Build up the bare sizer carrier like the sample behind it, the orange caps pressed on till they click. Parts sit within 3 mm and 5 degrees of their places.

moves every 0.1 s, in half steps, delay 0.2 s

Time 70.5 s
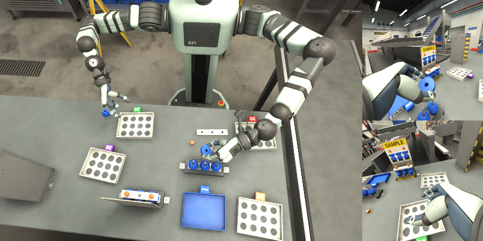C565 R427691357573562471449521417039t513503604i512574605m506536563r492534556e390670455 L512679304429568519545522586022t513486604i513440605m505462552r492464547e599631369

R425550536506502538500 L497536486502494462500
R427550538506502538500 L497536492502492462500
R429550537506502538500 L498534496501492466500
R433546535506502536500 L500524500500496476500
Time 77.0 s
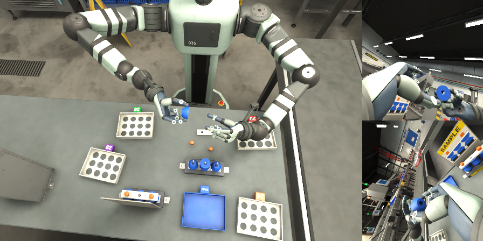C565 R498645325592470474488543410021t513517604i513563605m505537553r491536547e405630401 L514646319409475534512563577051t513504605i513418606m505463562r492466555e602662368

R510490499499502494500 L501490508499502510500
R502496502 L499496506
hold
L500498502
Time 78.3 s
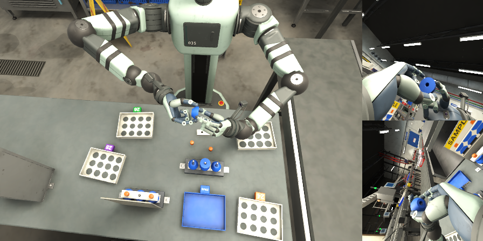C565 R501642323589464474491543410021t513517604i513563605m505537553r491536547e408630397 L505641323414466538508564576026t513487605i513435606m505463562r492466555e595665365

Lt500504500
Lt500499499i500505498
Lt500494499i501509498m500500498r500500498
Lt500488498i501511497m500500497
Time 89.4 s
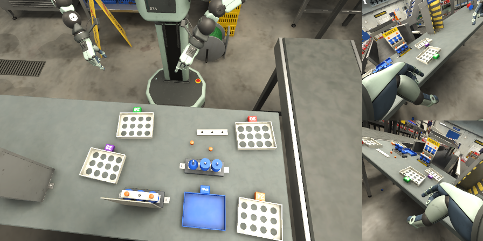C565 R403686414542591502504500400039t512504604i512574605m505536562r491533556e343640495 L488686407460591515536500593039t512496605i513426606m505463562r492466555e574616452

R500508504e500508500 L500508504e500510500
R500516504e500518500 L500516504e500518500
R500522502e500524498 L500522502e498524500
R500528502e500530498 L500528500e500530498
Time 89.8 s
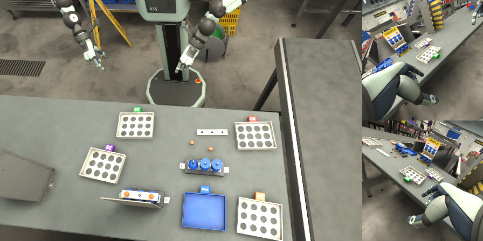C565 R403688414542591502504500400039t512504604i512574605m505536562r491533556e343642495 L488688407460590515536500593039t512496605i513426606m505463562r492466555e574618452

R502536502e500536498 L502538502e500538498
R502544502e500540498 L502544502e500542498
R502548502e500542498 L502548502e500546496
R500548502e500542500 L500548502e499546494
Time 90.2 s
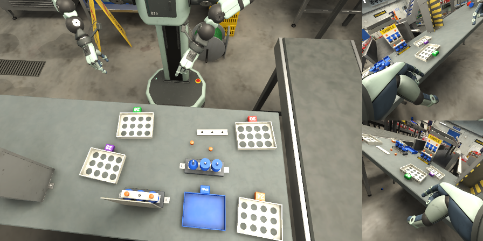C565 R403695414542591502504500400039t512504604i512574605m505536562r491533556e343650495 L488695407460591515536500593039t512496605i513426606m505463562r492466555e574626452

R500546502e500542500 L500546502e500544496
R500540502e500542498 L500542502e498542498
R500538502e500542498 L502540502e500542500
R500540502e500540498 L502538502e500542500
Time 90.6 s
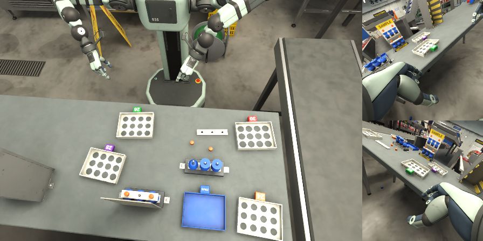C565 R403707414542591502504500400039t512504604i512574605m505536562r491533556e343659495 L488706407460591515536500593039t512496605i513426606m505463562r492466555e574635452

R500542502e500540498 L500540502e500542498
R502538502e500538498 L500540502e498540498
R502536502e500538498 L500538502e498540500
R500540502e500540500 L502540502e500542500
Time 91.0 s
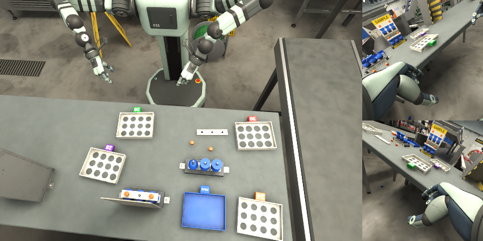C565 R403714414542591502504500400039t512504604i512574605m505536562r491533556e343668495 L488714407460590515536500593039t512496605i513426606m505463562r492466555e574644452

R500540502e500540500 L502540502e500542500
R500542502e500540500 L502542502e500542498
R502542502e500540498 L500542502e498542498
R502540502e500540498 L500540502e498542498
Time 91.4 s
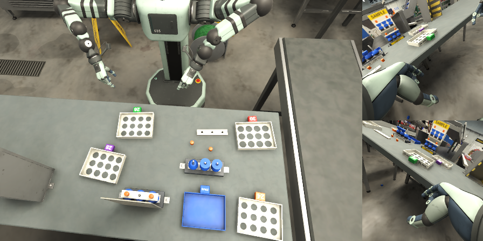C565 R403723414542591502504500400039t512504604i512574605m505536562r491533556e343677495 L488723407460591515536500593039t512496605i513426606m505463562r492466555e574653452

R500538502e500540498 L500538502e500542500
R500540502e500540500 L500540502e500542498
R500540502e500540500 L500542502e500542498
R502540502e500540498 L502540502e500542500
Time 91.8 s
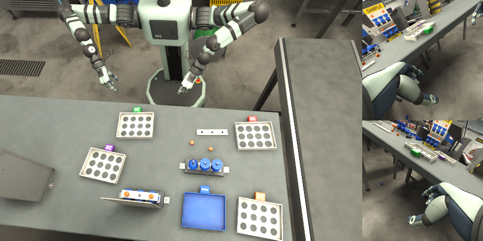C565 R403732414542591502504500400039t512504604i512574605m505536562r491533556e343686495 L488732407460590515536500593039t512496605i513426606m505463562r492466555e574662452

R502542502e500542498 L502542502e500542498
R500540502e500540500 L502540502e500540498
R500538502e500538500 L500540502e498540498
R500538502e500538500 L500538502e498540500
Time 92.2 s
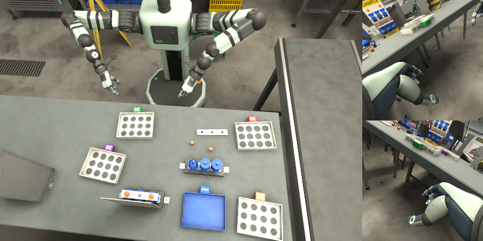C565 R403741414542591502504500400039t512504604i512574605m505536562r491533556e343695495 L488741407460591515536500593039t512496605i513426606m505463562r492466555e574671452

R500540502e500540498 L500540502e498542500
R500540502e500542498 L500540502e500542500
R502540502e500542498 L500540502e500544498
R502540502e500540498 L500540500e500542498
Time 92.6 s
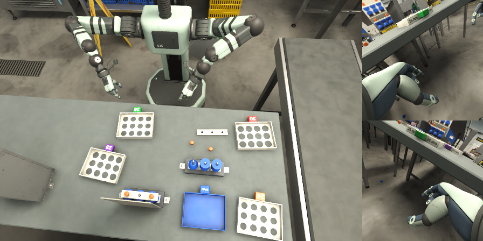C565 R403750414542591502504500400039t512504604i512574605m505536562r491533556e343704495 L488750407460591515536500593039t512496605i513426606m505463562r492466555e574679452

R500542502e500540500 L502542500e500542498
R500540502e500538500 L502540502e500540500
R500538502e500540500 L500538502e500540500
R500538502e500540498 L500540502e500542500
